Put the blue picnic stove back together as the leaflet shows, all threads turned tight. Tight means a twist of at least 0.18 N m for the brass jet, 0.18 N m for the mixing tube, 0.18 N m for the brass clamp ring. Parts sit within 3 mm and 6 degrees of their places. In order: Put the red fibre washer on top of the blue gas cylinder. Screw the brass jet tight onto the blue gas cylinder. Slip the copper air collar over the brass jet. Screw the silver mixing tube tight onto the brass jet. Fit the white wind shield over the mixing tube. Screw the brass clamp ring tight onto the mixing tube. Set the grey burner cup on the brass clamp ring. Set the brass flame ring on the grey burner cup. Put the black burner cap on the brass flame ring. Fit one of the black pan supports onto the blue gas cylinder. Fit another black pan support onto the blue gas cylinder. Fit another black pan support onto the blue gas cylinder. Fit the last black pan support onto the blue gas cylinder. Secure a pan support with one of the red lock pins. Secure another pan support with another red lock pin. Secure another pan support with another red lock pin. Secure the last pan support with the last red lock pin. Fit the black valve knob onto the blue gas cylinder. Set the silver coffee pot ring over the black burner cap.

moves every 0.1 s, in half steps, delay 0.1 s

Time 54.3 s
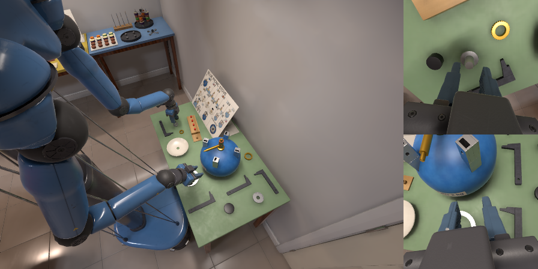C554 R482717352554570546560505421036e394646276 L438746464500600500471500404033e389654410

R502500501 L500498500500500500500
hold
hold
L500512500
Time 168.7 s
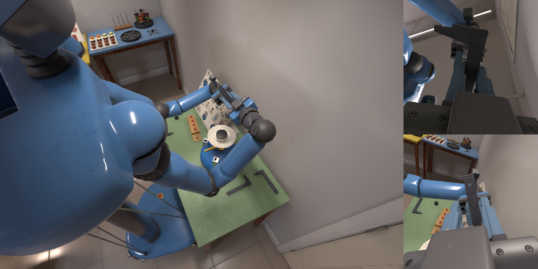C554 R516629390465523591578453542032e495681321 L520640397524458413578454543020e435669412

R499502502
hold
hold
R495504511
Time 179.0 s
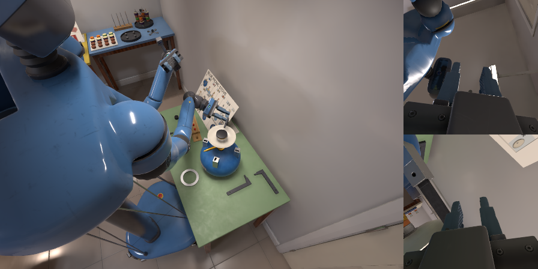C554 R526691422588532465546459579029e463671362 L464600409523456413578455543034e411680417

R570458502557520498500
R570466489555522497500
R569472478554522499500
R566482467552526499500
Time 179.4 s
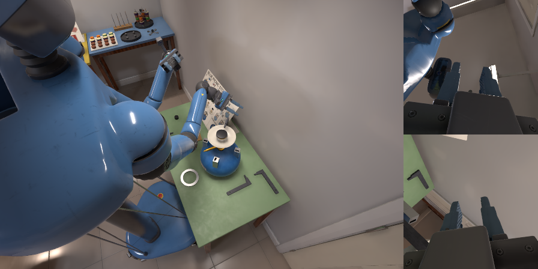C554 R541682421583546469555431546032e471669364 L464600409523456413578455543034e411680417

R562490460551528498500
R559496455550530500500
R554502451550532500500
R549510447549534502500
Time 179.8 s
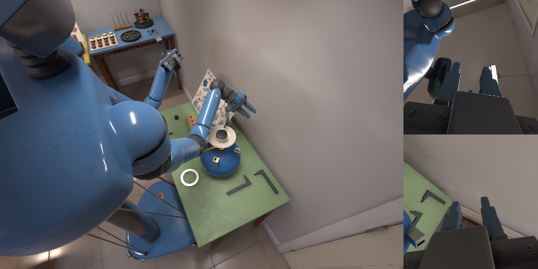C554 R555681412576558472561421502032e479670360 L464600409523456413578455543034e411680417

R545516444548536501500
R541518443545538503500
R536524442543538502500
R533528443541542502500
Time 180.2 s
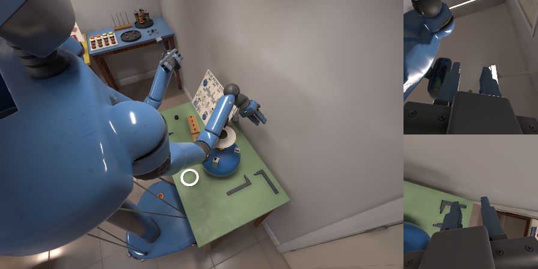C554 R565684400568569475556429457032e485672353 L464600409523456413578455543034e411680417

R531532444541544503500
R527536443538544505500
R525538443536546504500
R522540444536548504500
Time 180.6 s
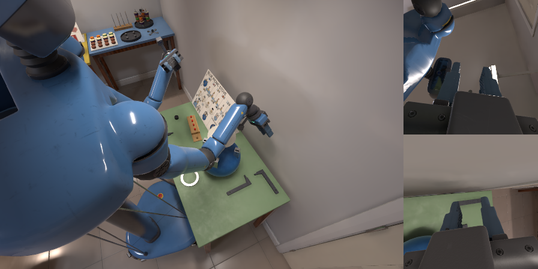C554 R572692387557579476537449422032e489675346 L464600409523456413578455543034e411680417

R520544445534548504500
R519548447532550505500
R519550449530552505500
R516554451528552504500
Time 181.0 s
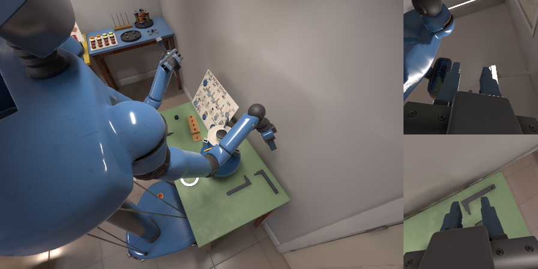C554 R577703375545587478504473404032e492676339 L464600409523456413578455543034e411680417

R514556452526552505500
R511560453523554507500
R511562455521554506500
R510566457519556506500
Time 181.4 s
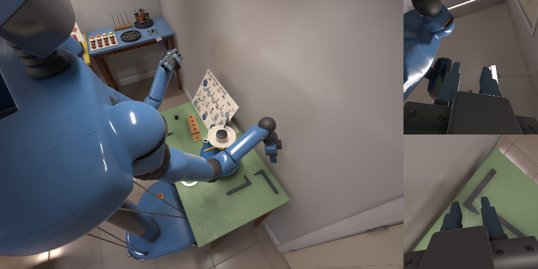C554 R580716365532592479465491407032e496677334 L464600409523456413578455543034e411680417

R510570459519556506500
R507576460517556505500
R506580464513558506500
R506582471511556505500
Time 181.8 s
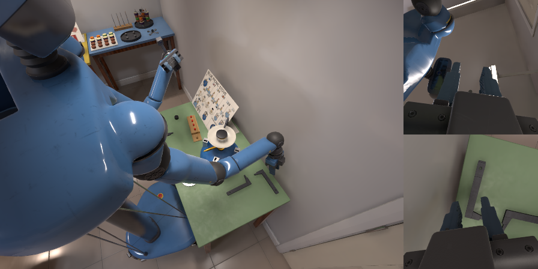C554 R582733356518596481429500430032e500676330 L464600409523456413578455543034e411680417

R505580474511550505500
R503564482507536504500
R500542492504522501500
R499520496502510501500
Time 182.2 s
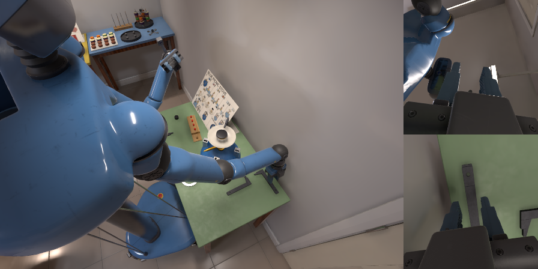C554 R583749351508598482410500457032e507671330 L464600409523456413578455543034e411680417

hold
hold
R498500499500500500500
R500500500
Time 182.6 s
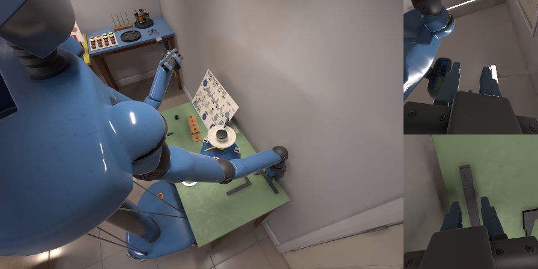C554 R583750351508598483408500460032e508670330 L464600409523456413578455543034e411680417

hold
R500500500
R501510498
R501522496
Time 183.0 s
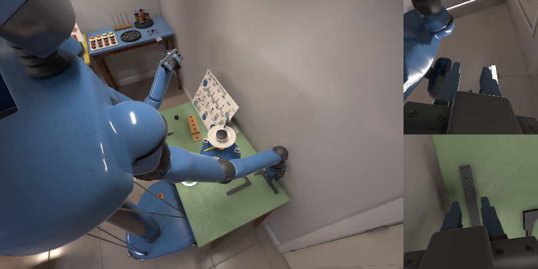C554 R583751351508598482408500460032e508670330 L464600409523456413578455543034e411680417

R504532495
R504536495
R502532494
R503520497
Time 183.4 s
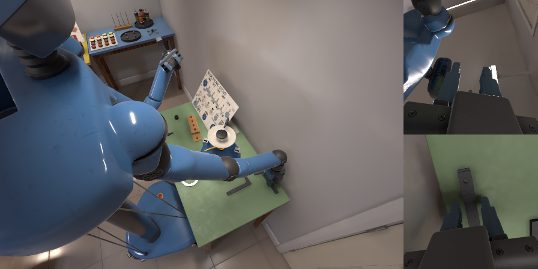C554 R584758349507598482408500460032e512667331 L464600409523456413578455543034e411680417

R501508498
hold
R498500499500498500477
hold
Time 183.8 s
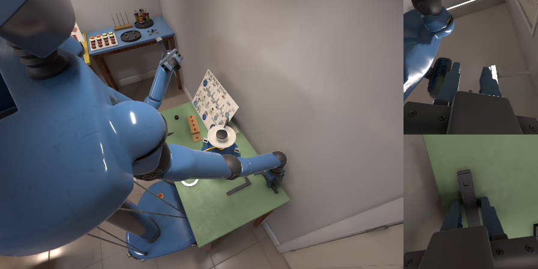C554 R584760349508598482408500460032e514665332 L464600409523456413578455543034e411680417

hold
hold
hold
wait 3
R499484502500498500500
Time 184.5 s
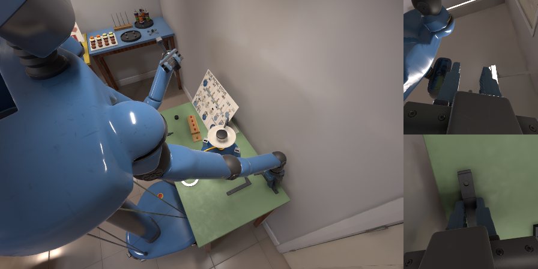C554 R584760349508598483409500459019e514665332 L464600409523456413578455543034e411680417

R499468502499494498500
R498454501497476495500
R494446500493458494500
R487444496490448493500
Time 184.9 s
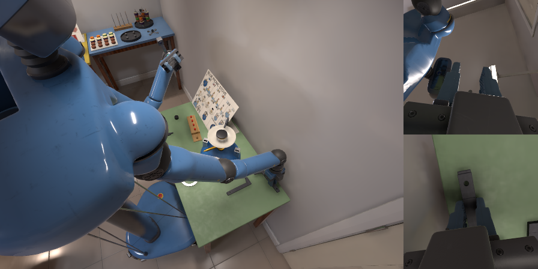C554 R584754349511598482413501451019e508671329 L464600409523456413578455543034e411680417

R481448493488444492500
R476456489486444492500
R472462490483444493500
R468466489481444494500
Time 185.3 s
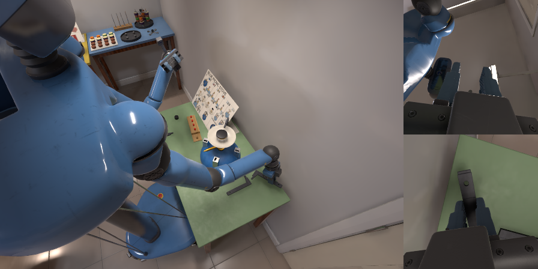C554 R580743348525595481440499420019e493681325 L464600409523456413578455543034e411680417

R466470488479444494500
R466476488477444493500
R465478490475446493500
R465480490474446495500
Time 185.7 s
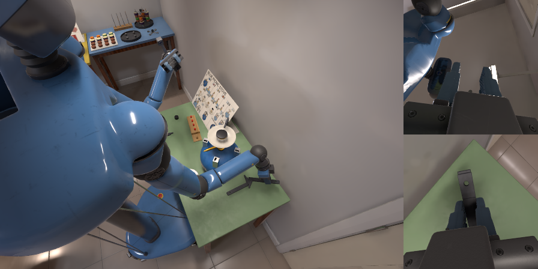C554 R572737345538590480479487403019e479686319 L464600409523456413578455543034e411680417

R465480490473446494500
R465480490471448494500
R465480492468450495500
R467480492466452494500
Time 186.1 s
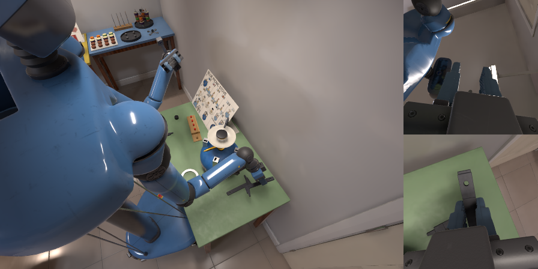C554 R565732343551583480518466408019e466689313 L464600409523456413578455543034e411680417

R466480494464452494500
R467480492464452494500
R467480492462454493500
R466480494460456495500
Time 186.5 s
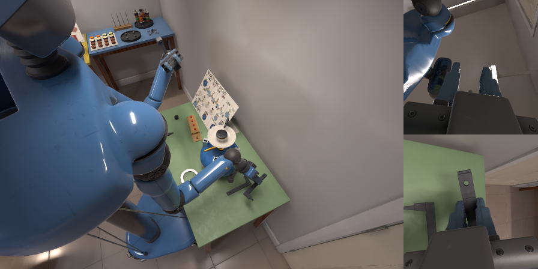C554 R557728342563575480547443433019e456690306 L464600409523456413578455543034e411680417

R468478495460456495500
R468476495458456494500
R468476495456458493500
R468476495456460493500
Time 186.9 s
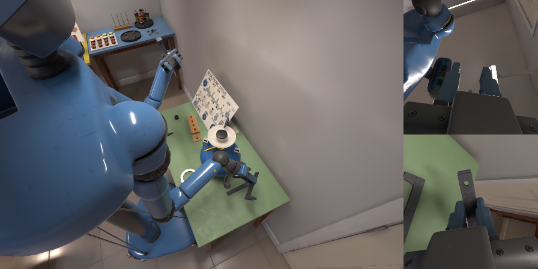C554 R550723340573566481561425473019e447689299 L464600409523456413578455543034e411680417

R467476492454462493500
R467474492454464493500
R468472495454464493500
R468472495452466492500
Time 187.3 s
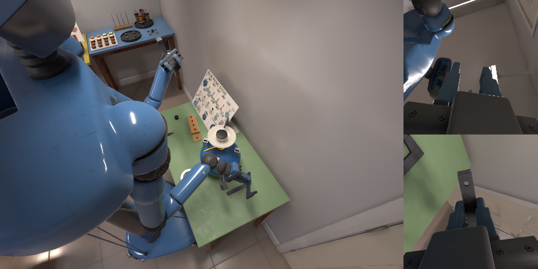C554 R542718339582555483558421519019e441687290 L464600409523456413578455543034e411680417

R466474494451468490500
R464472494449468489500
R464470494448470491500
R464470494448472491500
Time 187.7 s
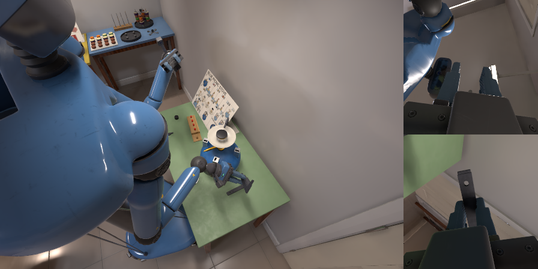C554 R535712338589544487542433561019e438684279 L464600409523456413578455543034e411680417

R462468493447474489500
R460468493447476489500
R460466495447476489500
R460464493447478489500
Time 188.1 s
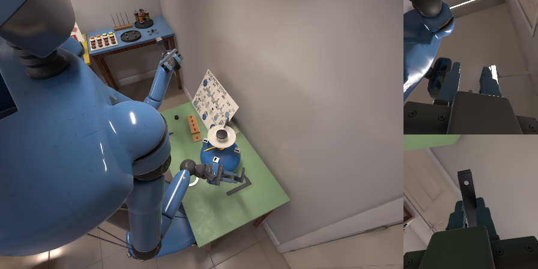C554 R526705336594532490522462590019e441680268 L464600409523456413578455543034e411680417

R460466493451482488500
R466472494464488489500
R476478495475492493500
R488488497
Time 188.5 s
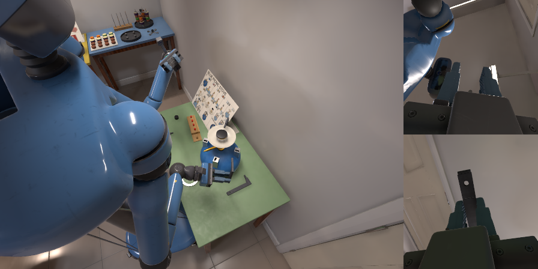C554 R518698335598521495506495600019e451676259 L464600409523456413578455543034e411680417

R496496499498500499500
hold
R499500502500500500500
hold
